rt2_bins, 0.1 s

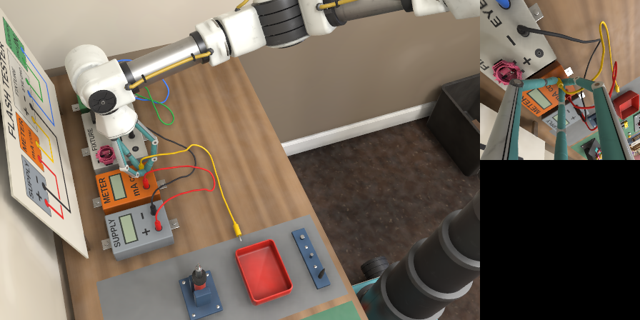R 574 -407 62, -17 18 -97, -51 83 24, 5, tips 0 -12 198, 5 6 198, -3 7 197. Base. Camera 577 194 981, -21 -51 -84, -95 31 5

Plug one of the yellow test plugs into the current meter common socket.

0 128 128 128 128 128 128 209 128 128 128 128 128 128 128 128 128 128 128 128
